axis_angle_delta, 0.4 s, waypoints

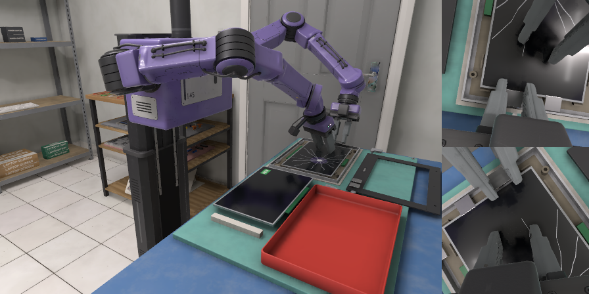R 443 255 38, 18 45 -88, 93 -37 0, 38. L 466 330 48, 2 -42 -91, -100 -4 0, 23. Base. Camera 738 -746 400, -55 76 -35, 81 59 -1

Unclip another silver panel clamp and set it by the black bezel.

right position: 0.0 0.0 -0.3; rotation: -0.93 0.31 0.19 1.0; gripper: 3.8
left position: 6.3 -3.2 1.1; rotation: -0.06 0.99 -0.11 0.7; gripper: 0.0
